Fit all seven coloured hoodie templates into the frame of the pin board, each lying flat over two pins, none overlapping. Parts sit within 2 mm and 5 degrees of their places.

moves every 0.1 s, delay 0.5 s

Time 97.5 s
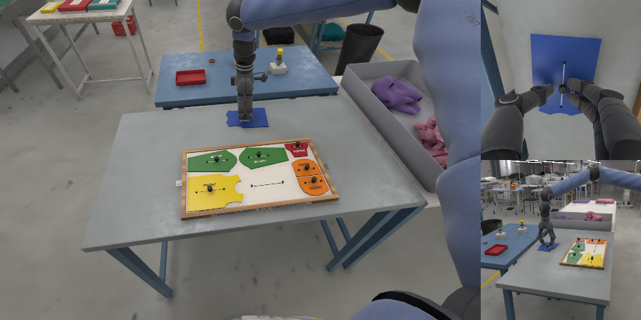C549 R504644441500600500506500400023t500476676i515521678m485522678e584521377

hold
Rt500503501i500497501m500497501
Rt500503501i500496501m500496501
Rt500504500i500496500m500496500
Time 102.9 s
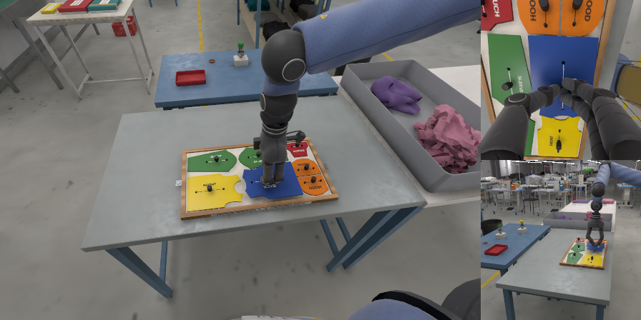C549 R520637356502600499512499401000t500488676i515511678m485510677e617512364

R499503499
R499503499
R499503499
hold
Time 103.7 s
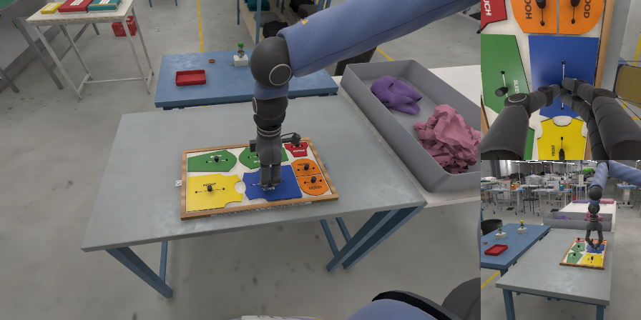C549 R520641356506600496510495401000t500488676i515511678m485510677e611509365

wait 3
Rt500504498i500495498m500498499
Rt500500499i500499499m500502500
Rt500495500i500504499m500506500
Rt500493501i500506500m500508501
Ri500506500m500508501
Ri500505500m500506501
Ri500502500m500502500
hold
Ri500499500m500499500
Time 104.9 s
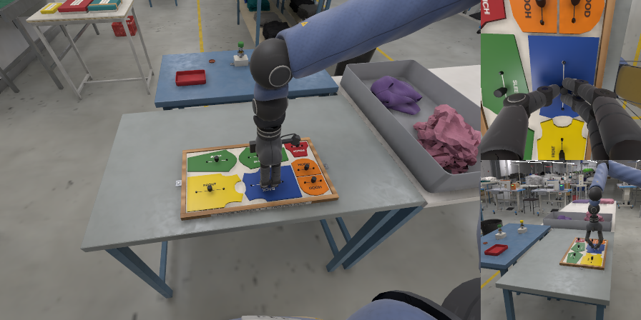C549 R520641356506600496510496401005t500486676i515513678m485512677e611509365

hold
hold
R500493499t500492500i500507500m500507500
R500486499t500484500i500516500m500516500
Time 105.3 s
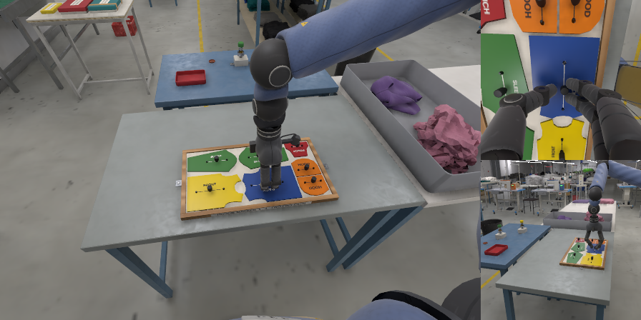C549 R520641356506600496510496401014t500481677i515518678m485518678e611509365

R499476498t500484500i500517500m500516500
R499467498
R502459498m500505500e512475484
R507455496e516472479
R515456494
R523460491e531481471
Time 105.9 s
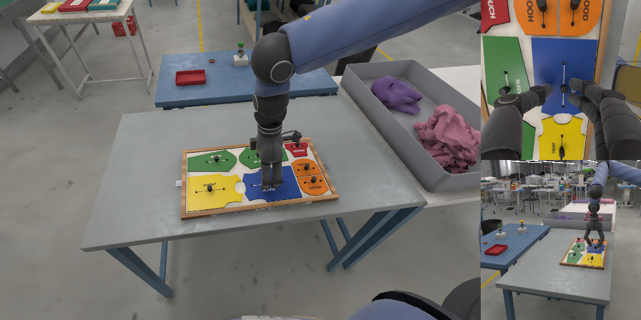C549 R520634356506600496510496401044t500466677i515532678m485532678e613506364

R527466489e529473466
R526472490e526474466
R521478491e523486474
R515484493e519496482
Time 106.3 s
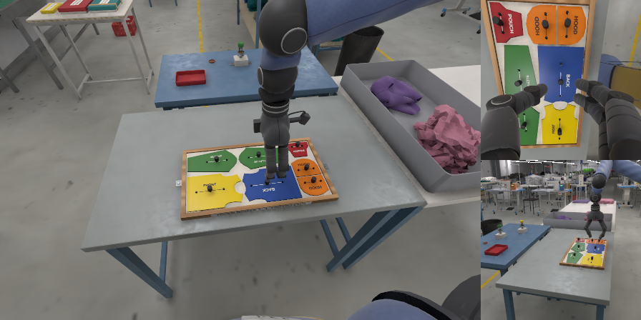C549 R524618355506600497510496401049t500464677i515536678m485535678e620494355

R508491496
hold
hold
R499499499
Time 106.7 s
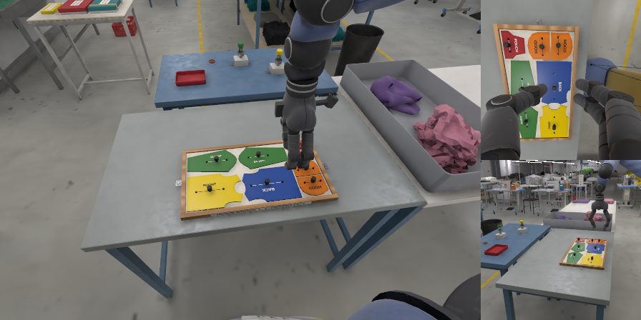C549 R535606351505600497510496401049t500464677i515536678m485535678e631485342

hold
hold
hold
hold
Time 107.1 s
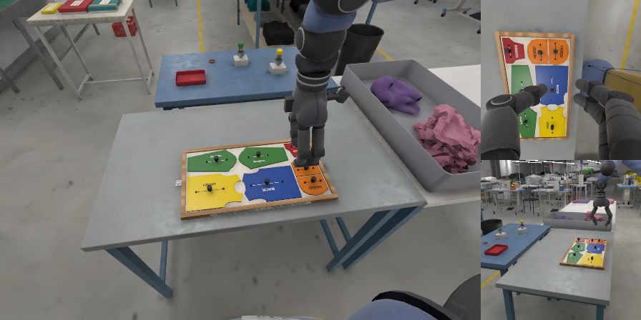C549 R537604350506600496510496401049t500464677i515536678m485535678e634484339

hold
hold
hold
hold
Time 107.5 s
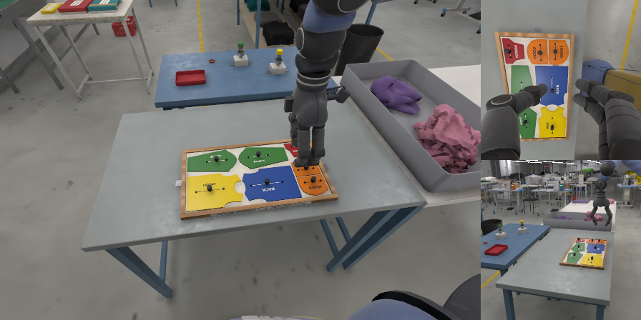C549 R537604350506600496510496401049t500464677i515536678m485535678e634484339

hold
hold
hold
hold
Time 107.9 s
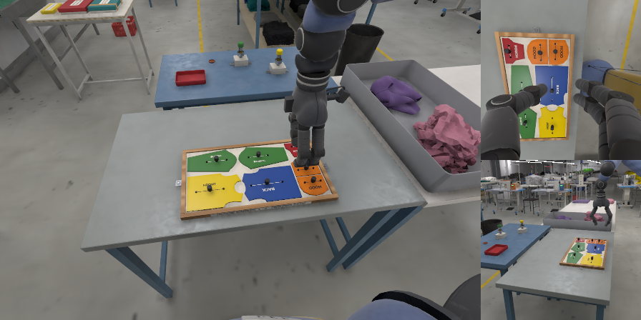C549 R537604350506600496510496401049t500464677i515536678m485535678e634484339

done
